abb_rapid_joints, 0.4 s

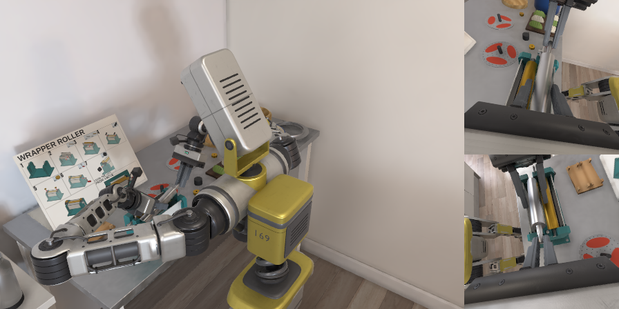R joints 69 47 -60 124 -84 77 -17, 354 -58 1020, 0 57 -82, 100 0 -1, 9. L joints 92 58 -100 125 -63 37 -40, 354 47 996, 0 -79 -62, -100 0 0, 38. Torso joints 410. Base. Camera -453 732 1794, 51 -69 -51, -81 -59 -1
T_ROB_R: MoveAbsJ [69.1,47.2,-59.9,124.3,-83.6,76.8,-16.5], vmax, fine, tool0;
T_ROB_R: g_MoveTo 9.2;
T_ROB_L: MoveAbsJ [91.9,58.3,-100.4,124.9,-63.2,37.0,-40.2], vmax, fine, tool0;
T_ROB_L: g_MoveTo 38.2;
Set_torso [409.8];
Set_base [0.0,0.0,0.0];

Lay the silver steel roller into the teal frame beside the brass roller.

T_ROB_R: MoveAbsJ [69.2,47.1,-59.9,124.2,-83.7,76.9,-16.4], vmax, fine, tool0;
T_ROB_R: g_MoveTo 0.1;
T_ROB_L: MoveAbsJ [93.4,63.5,-96.9,125.8,-58.0,42.1,-43.5], vmax, fine, tool0;
